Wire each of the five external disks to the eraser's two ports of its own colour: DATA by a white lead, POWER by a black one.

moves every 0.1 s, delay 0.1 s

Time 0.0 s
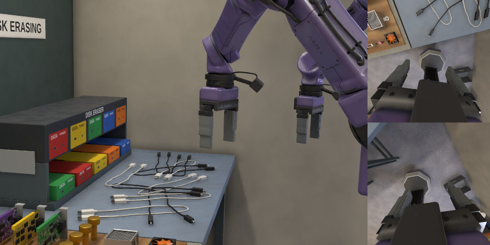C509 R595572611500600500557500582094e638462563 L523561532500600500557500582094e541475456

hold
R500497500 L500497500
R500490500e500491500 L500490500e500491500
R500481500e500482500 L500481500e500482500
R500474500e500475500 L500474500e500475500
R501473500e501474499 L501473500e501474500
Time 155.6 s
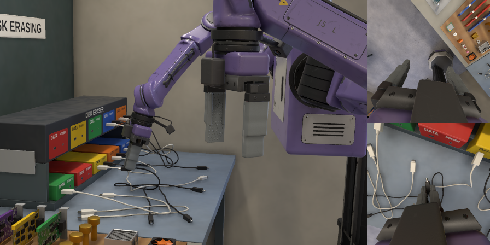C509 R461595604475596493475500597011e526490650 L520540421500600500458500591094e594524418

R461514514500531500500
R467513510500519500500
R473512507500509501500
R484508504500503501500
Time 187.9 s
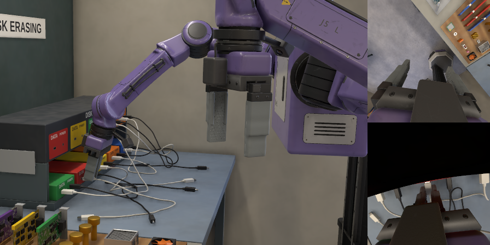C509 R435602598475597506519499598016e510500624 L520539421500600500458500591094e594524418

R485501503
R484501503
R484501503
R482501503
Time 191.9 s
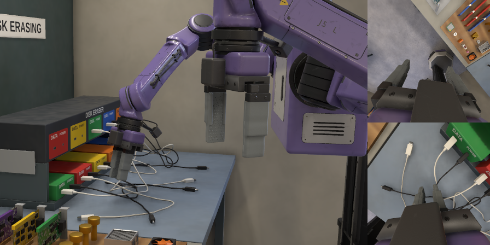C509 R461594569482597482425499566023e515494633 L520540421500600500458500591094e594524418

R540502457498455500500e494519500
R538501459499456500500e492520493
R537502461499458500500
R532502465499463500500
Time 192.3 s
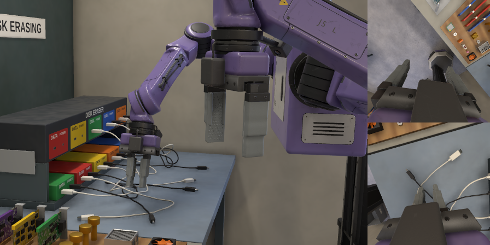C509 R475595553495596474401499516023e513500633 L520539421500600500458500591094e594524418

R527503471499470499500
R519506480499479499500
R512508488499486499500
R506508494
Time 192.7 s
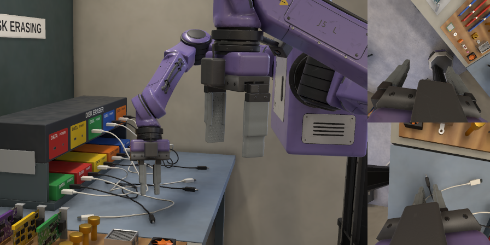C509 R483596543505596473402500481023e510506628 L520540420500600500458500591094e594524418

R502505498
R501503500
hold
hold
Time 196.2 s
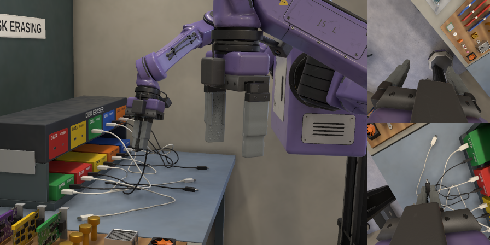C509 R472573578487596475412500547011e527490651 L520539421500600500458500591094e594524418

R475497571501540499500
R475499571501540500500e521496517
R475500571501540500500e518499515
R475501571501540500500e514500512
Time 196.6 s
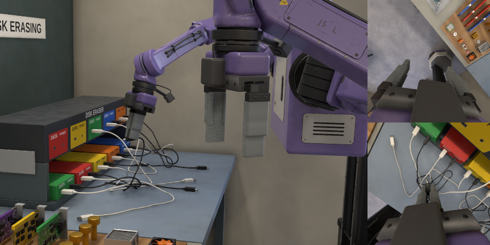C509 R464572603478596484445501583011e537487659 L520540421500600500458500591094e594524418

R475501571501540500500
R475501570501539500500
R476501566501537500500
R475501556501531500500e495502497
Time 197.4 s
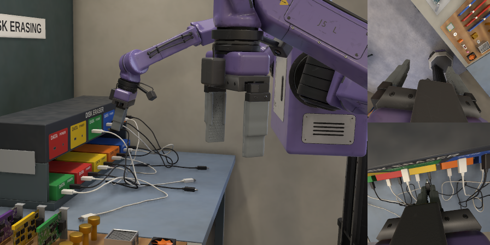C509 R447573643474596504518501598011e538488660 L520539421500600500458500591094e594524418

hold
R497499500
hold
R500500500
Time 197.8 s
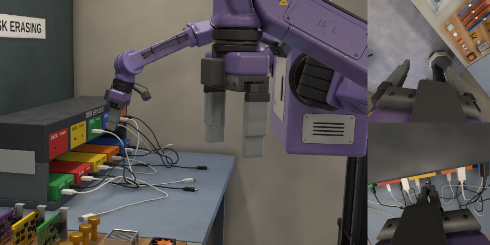C509 R444573645474596505519500598011e535489659 L520540421500600500458500591094e594524418

hold
hold
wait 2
R498499500501501500500
R495499501
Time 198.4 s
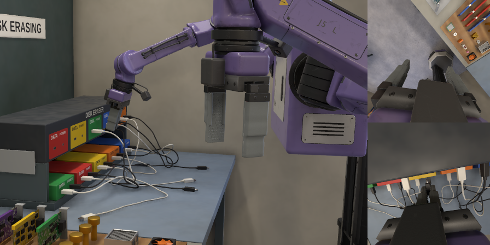C509 R444573644474596505519500598011e534489659 L520540421500600500458500591094e594524418

R493499501
R493500501
R493499501
R493499501
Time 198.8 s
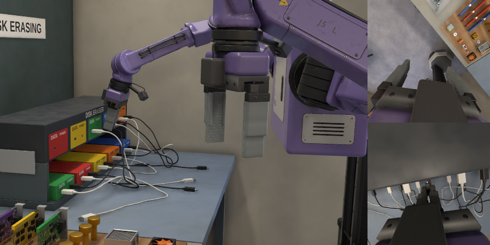C509 R441573645474596506519500598011e533490657 L520540421500600500458500591094e594524418

R493499502
R494500502
R493501502
R492501502500500501500
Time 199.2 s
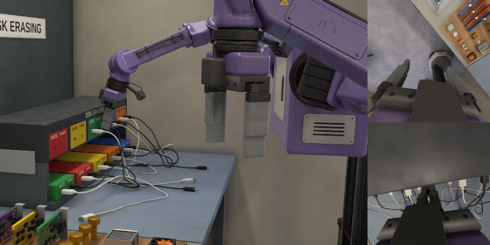C509 R439573645474596505519500598011e531490656 L520540420500600500458500591094e594524418

R491501503
R490501503
R488501504
R486501504
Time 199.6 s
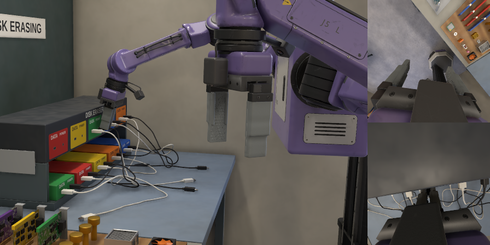C509 R439573645475597505519500598011e530491655 L521539420500600500458500591094e594524418

R485501504
R485501504
R483501505
R481501505
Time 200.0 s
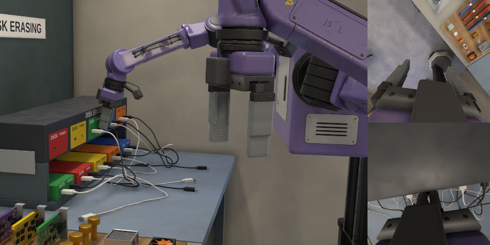C509 R438573645475597505519500598011e528493654 L521539420499600500458500591094e594524418

R478501506
R494505502500500499500
hold
hold
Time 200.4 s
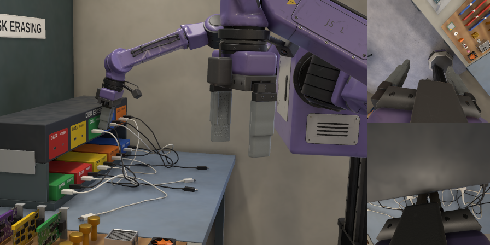C509 R438573645477597504518500598011e527493653 L521539420500600500458500591094e594524418

hold
R493505501
R493505502
R493505502500500501512
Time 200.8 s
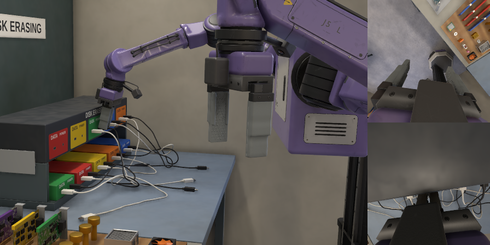C509 R438573645477597505518500598011e528492653 L521539420500600500458500591094e594524418

R495505501
R499505500 L496500501
R503502500
hold
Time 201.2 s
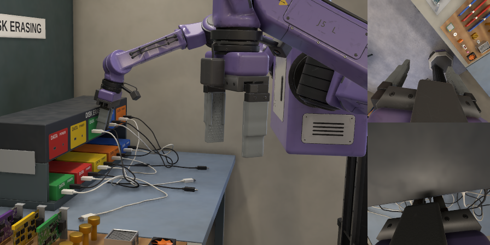C509 R436574646477597505518500598023e528492654 L520539421500600500458500591094e594524418

hold
hold
hold
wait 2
R500499499
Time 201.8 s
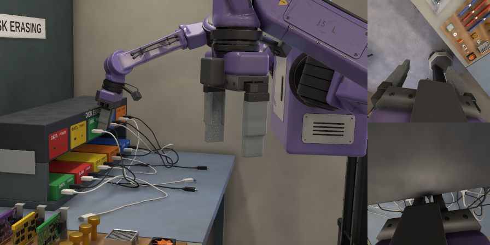C509 R437574646476597505518500598023e528492654 L520539421500600500458500591094e594523418

hold
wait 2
R501493499
R504486500500499500500
R513479501500492500500
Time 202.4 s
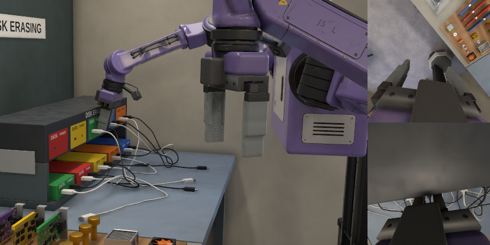C509 R437574645476597505518500598023e528492654 L519539421500600500458500591094e594524418

R522478504500482500500
R531488508499470500500e533505534
R536501512499461500500e536517539
R538512514499455500500e535525538
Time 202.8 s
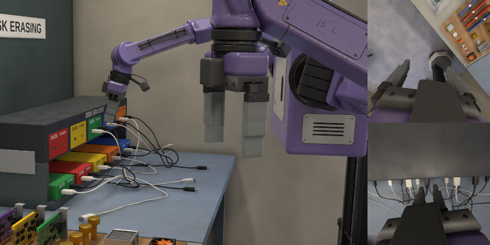C509 R444567646476597500500500600023e536489660 L520540420500600500458500591094e594523418

R538515514500453500500e534527533
R539516513500452500500
R540515513500452500500
R540515512499452500500
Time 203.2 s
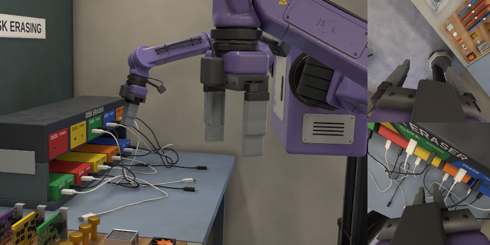C509 R457571651479597487446500584023e549499673 L519539421500600500458500591094e594523418

R539515513499452500500
R539515513499452500500
R539515514499452500500
R539515513499452500500
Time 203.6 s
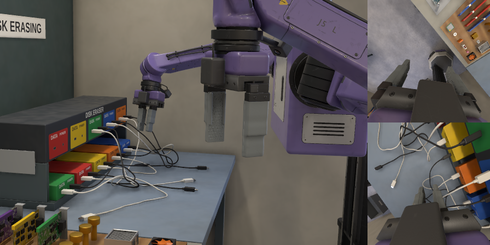C509 R472576655490597476408500539023e559506678 L520539421500600500458500591094e594523418

R540515513500452500500
R540515513500452500500
R540515514500453499500
R539515514499453499500
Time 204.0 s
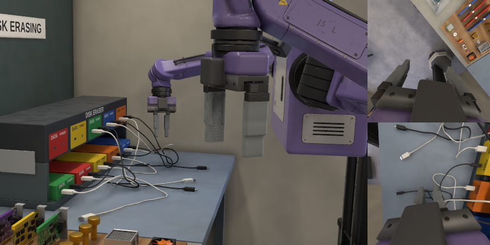C509 R486582659504597474402499481023e566512680 L520539421500600500458500591094e594524418

R539515514499452499500
R539515513500452499500
R539515513500452499500
R539514513500453499500
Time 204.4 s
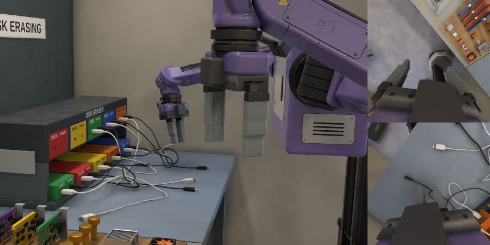C509 R500587664519596481430500429023e572517682 L519539421500600500458500591094e594524418

R538514513500454499500
R534513512500459500500
R529513510500465500500
R521513507500474499500e517510499
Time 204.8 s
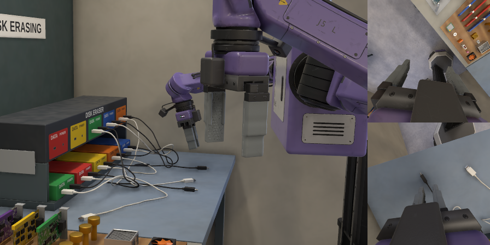C509 R514593668527596494479500402023e581524682 L520539421500600500458500591094e594523418

R513513504500483499500
R506510502
R502507501
hold
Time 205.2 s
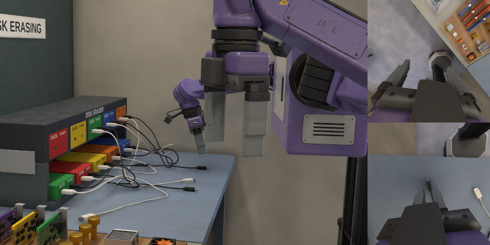C509 R520597670528596501504500400023e586527681 L520539421500600500458500591094e594524418

R500501500500500500500
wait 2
R500500500
R500501500
R499505500500499500500
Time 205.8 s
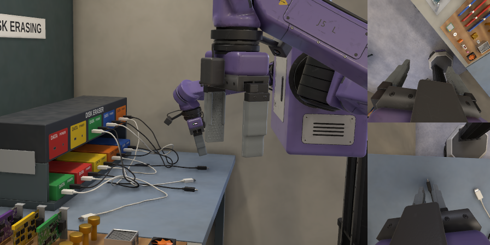C509 R520598670528596501505500400023e586527681 L520539421500600500458500591094e594524418

R498511500500498500500
R497520501500496500500
R497527501500496501500
R498527500500496501500
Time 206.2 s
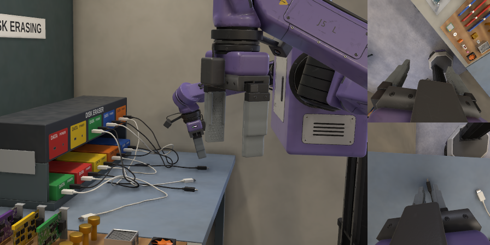C509 R520601670528596502507500400023e584526682 L520539421500600500458500591094e594524418

R499523500
R500514500
R500507500
hold
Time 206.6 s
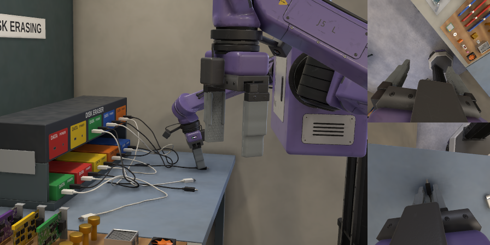C509 R519610670528596503510500401023e580524682 L520539421500600500458500591094e594524418

R500501500500500500477
R500500500
hold
hold
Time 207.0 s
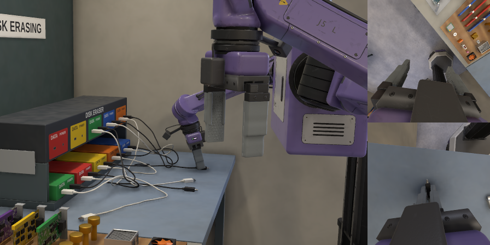C509 R519610670527596503510500401011e580524682 L520539421500600500458500591094e594524418

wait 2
R500492500
R500483500
R500468500
R500456500
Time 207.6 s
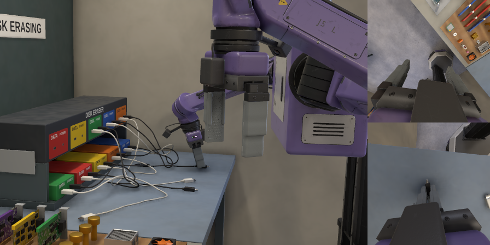C509 R519608670527596503510500401011e581525682 L519539421500600500458500591094e594524418

R500445499500501500500
R498442498500503499500
R491451491500515499500
R482464482500528499500
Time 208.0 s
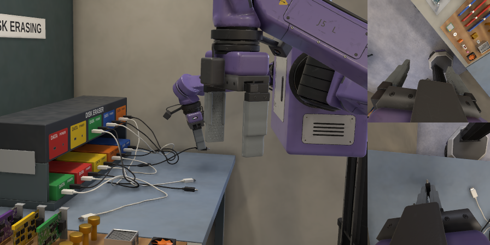C509 R519590670526596502509500400011e587527681 L520539421500600500458500591094e594524418

R474479474500539499500
R470488471500544500500
R469494469500547500500
R469495469500548500500
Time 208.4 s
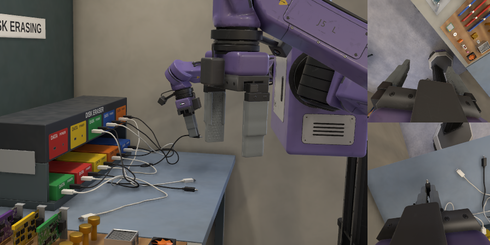C509 R511580662526596491468500405011e579521682 L519539421500600500458500591094e594524418

R469496469500549500500
R469496469500549501500
R469496469500549501500
R468495469500548501500
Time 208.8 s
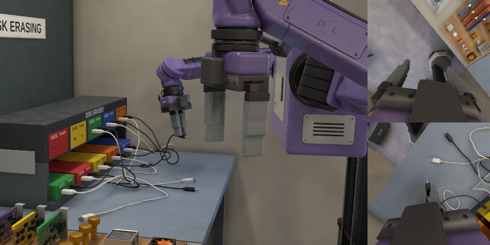C509 R499579652517596479420501440011e571516682 L520539421500600500458500591094e594524418

R468495469500548501500
R468495469500548501500
R468495469500549501500
R467495469500549501500
